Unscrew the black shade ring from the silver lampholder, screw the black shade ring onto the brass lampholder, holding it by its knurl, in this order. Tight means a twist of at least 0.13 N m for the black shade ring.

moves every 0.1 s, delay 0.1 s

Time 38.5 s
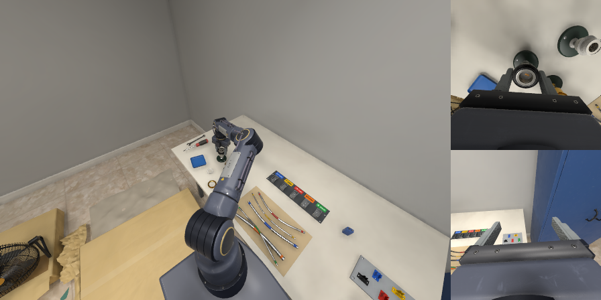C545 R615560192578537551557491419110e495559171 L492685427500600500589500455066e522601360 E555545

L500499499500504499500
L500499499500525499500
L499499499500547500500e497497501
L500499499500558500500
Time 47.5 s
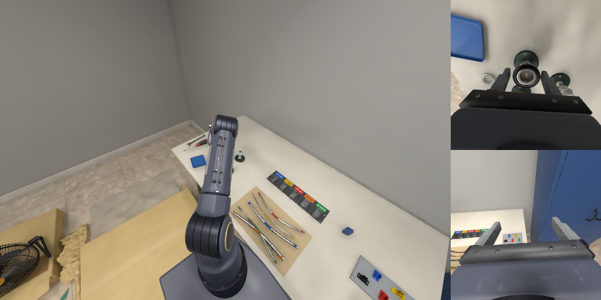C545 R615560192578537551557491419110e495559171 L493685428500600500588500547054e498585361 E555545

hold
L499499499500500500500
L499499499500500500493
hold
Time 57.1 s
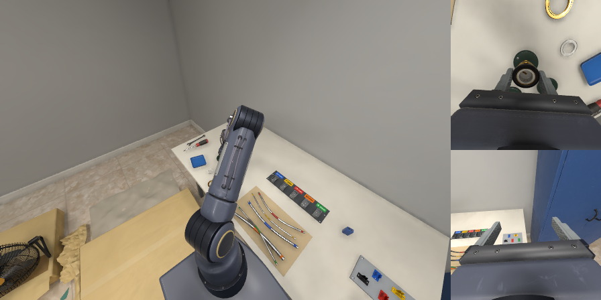C545 R615560192578537551558491419110e495559171 L504685402500600500424500565054e514569349 E555545

L499501498500560500500
L499501498500560500500
L499501498500559501500
L499501499500560501500
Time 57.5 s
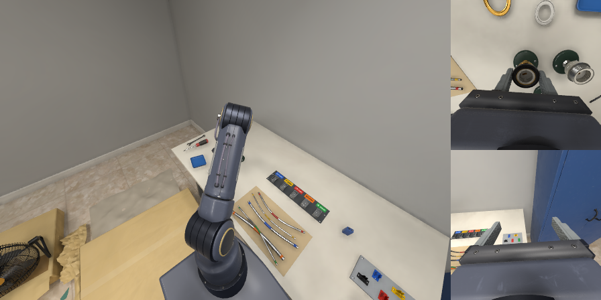C545 R615560192578537551558491419110e495559171 L504685402500600500501500600054e505567350 E555545

L499501499500556500512e484500503
L499501499500535500500
L499501499500513500500
L499501499500502500500
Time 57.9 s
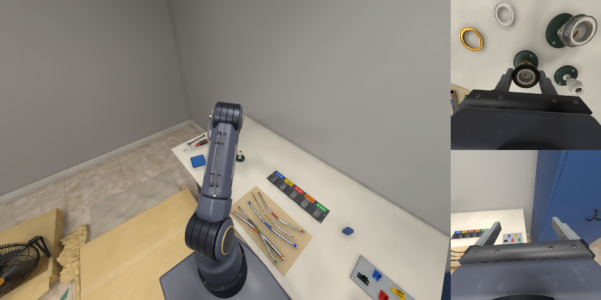C545 R615560192578537551558491419110e495559171 L504685402500600500542500591054e501567351 E555545

hold
hold
L500499499500496500500
L500499499500476500500
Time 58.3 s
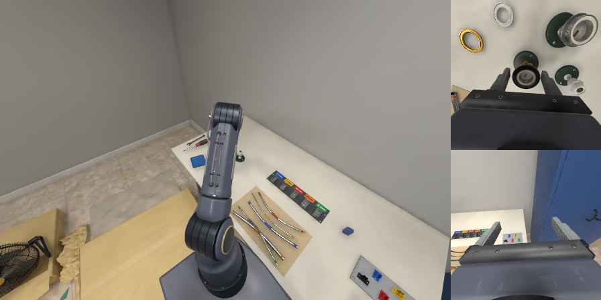C545 R615560192578537551557491419110e495559171 L504685402500600500537500593066e501567351 E555545

L500499499500453500500
L500499500500442500500
L500499500500441500500
L500499499500440500500e523504497
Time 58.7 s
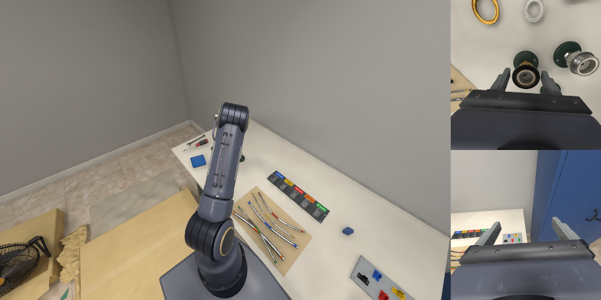C545 R615560192578537551557491419110e495559171 L504685402500600500466500594066e507568350 E555545

L500499499500440500500
L500499499500441500500
L500499500500441500500
L500499499500440500500
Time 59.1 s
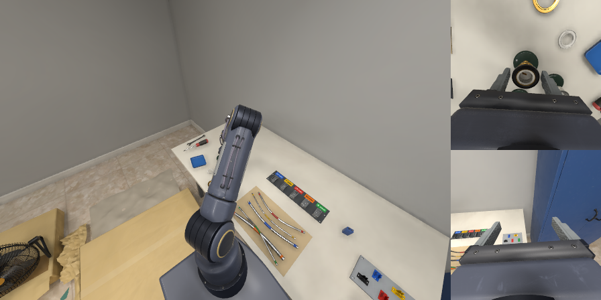C545 R615560192578537551557491419110e495559171 L504685402500600500406500534066e516570348 E555545

L500499499500441500500e522510496
L500500499500440500500
L500500500500440500500
L500499500500440500500
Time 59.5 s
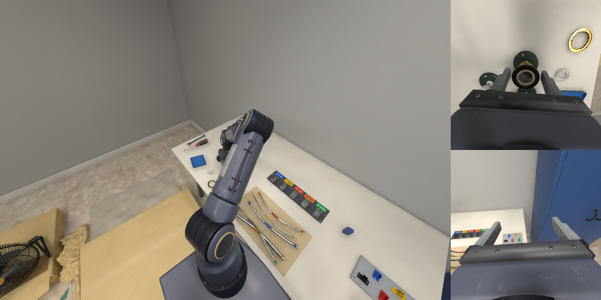C545 R615560192578537551557491419110e495559171 L504685402500600500414500449066e525574347 E555545

L500499499500441500500
L500499499500441500500e520513496
L499500499500441500500
L500500499500441500500
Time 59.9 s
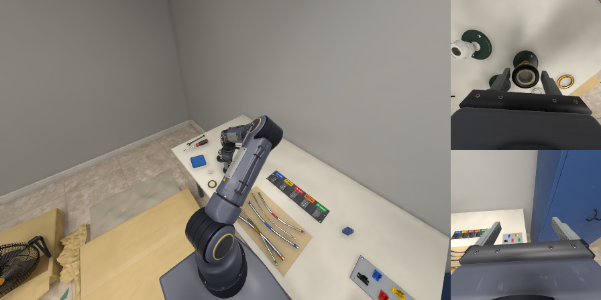C545 R615560192578537551557491419110e495559171 L504685402500600500483500402066e532580346 E555545

L499500499500440500500
L500499499500440500500e515514496
L500499499500440500500
L500499500500439500500
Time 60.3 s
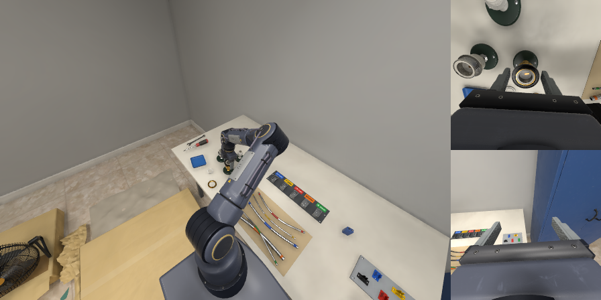C545 R615560192578537551557491419110e495559171 L504685402500600500565500424066e538585344 E555545

L499499500500440501500e512514497
L500500499500440501500
L500500499501444500483
L499499499501465500500e506508498
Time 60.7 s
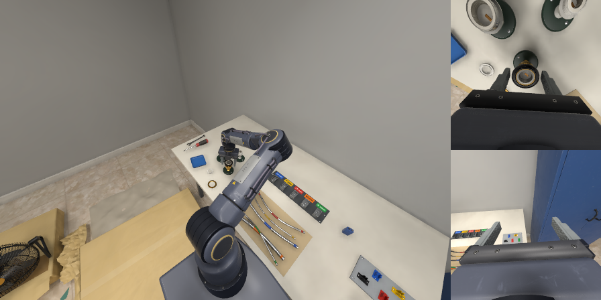C545 R615560192578537551557491419110e494559171 L504685402500600500600500507066e542591344 E555545

L499499499
L500499499500498500500
L500500500
hold
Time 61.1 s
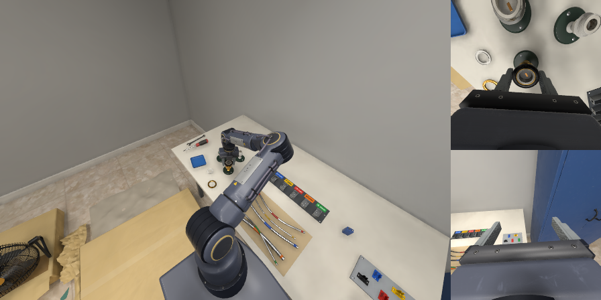C545 R615560192578537551558491419110e495559171 L504685402500600500599500512054e543592343 E555545

hold
L500500500500500500492
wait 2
L500500500500525500504
L500500499500549500500
L500500500500558500500e491489503
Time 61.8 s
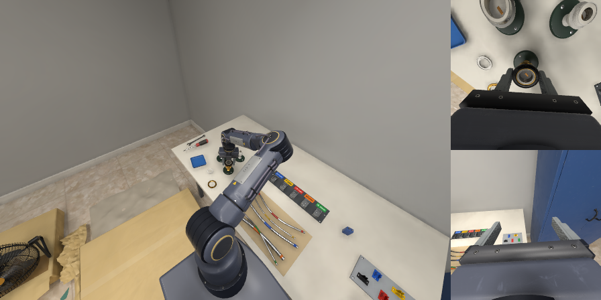C545 R615560192578537551558491419110e495559171 L504685402499600500597501477054e541589344 E555545

L500500499500560500500
L500500499500560500500
L500500499499560500500e488488503
L500500499499559500500
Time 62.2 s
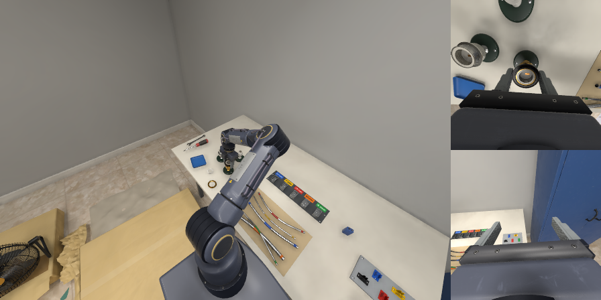C545 R615560192578537551558491419110e495559171 L504685402499600500545501411054e537584345 E555545

L500500499500559500500
L501500499499559499500e486487503
L501500499499560500500
L501500499499560500500
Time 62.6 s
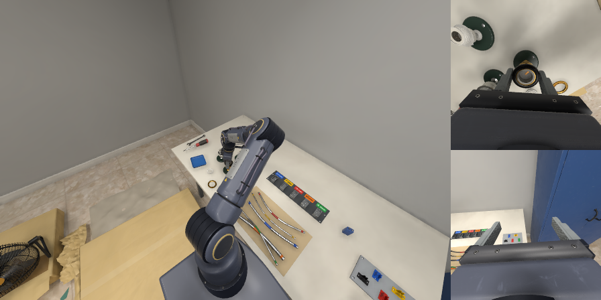C545 R615560192578537551557491419110e495559171 L504685402499600501460500409054e531578346 E555545

L501500499499559500500
L500500498499560500500e482489504
L500500498499558500500
L500500498499559500500
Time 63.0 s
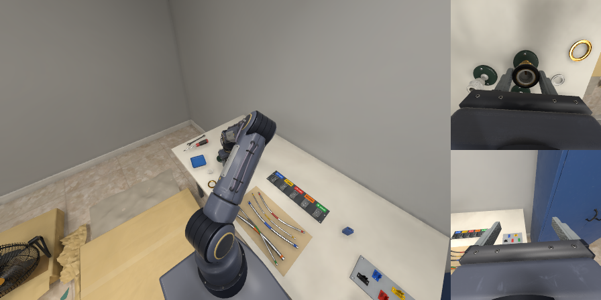C545 R615560192578537551558491419110e495559171 L504685402500600501402500483054e523573347 E555545

L500500498499559500500e482493503
L500500498499559500500
L500500498499560500500
L500500498500559500500
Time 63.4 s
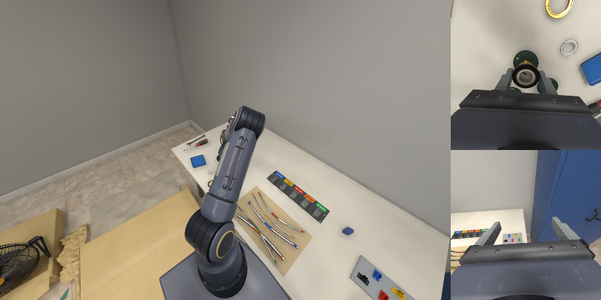C545 R615560192578537551558491419110e495559171 L504685402500600500417500556054e514570349 E555545

L500500498500559500500
L500500498500560500500e482496503
L499500499500560500500
L499500499500559500500
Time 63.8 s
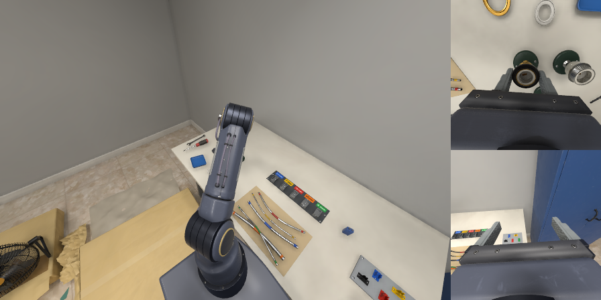C545 R615560192578537551558491419110e495559171 L504685402500600500490500599054e506568350 E555545

L499500499500555500512
L499499499500536500500
hold
hold
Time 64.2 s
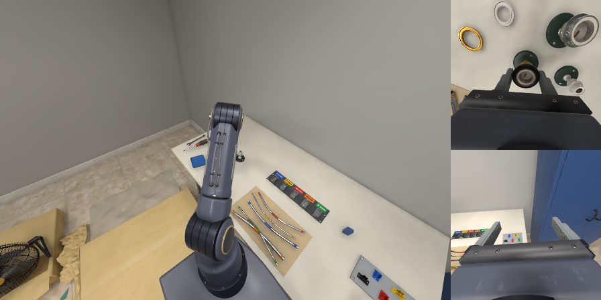C545 R615560192578537551558491419110e495559171 L504685402500600500542500591066e500567351 E555545

hold
hold
L500500500500496500500
L500500499500476500500
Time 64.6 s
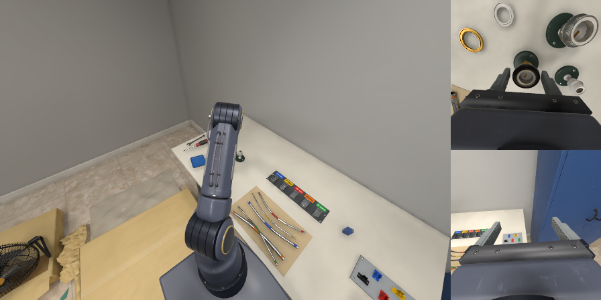C545 R615560192578537551557491419110e495559171 L504685402500600500539500592066e501567351 E555545

L501499499500454500500e519502498
L501499499500442500500
L501499500500440500500
L500500499500440500500
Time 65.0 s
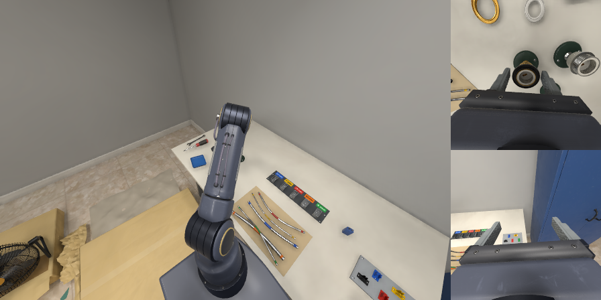C545 R615560192578537551557491419110e495559171 L504685402500600500465500594066e508568350 E555545

L500499499500441500500
L500499499500442500500
L500499499500441500500e523508496
L500500499500441500500
